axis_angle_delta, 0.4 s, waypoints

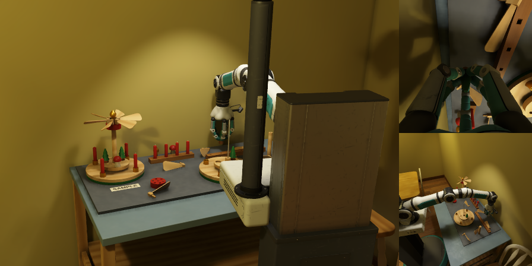R 804 38 72, 0 0 -100, -79 61 0, 16, tips 0 -16 146, 16 -5 146, 10 13 146, -9 13 146, -15 -5 146. Base. Camera -1111 563 772, 92 -20 -33, -21 -98 2

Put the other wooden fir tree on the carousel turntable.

position: -1.5 0.6 0.4; rotation: -0.33 0.66 0.68 2.2; gripper: 0.1; thumb: 0.0 1.0 -0.5; index: -1.4 0.5 -0.9; middle: -1.0 -1.3 -0.9; ring: 1.0 -1.3 -0.9; little: 1.4 0.5 -0.9
base: 0.0 0.0 0.0
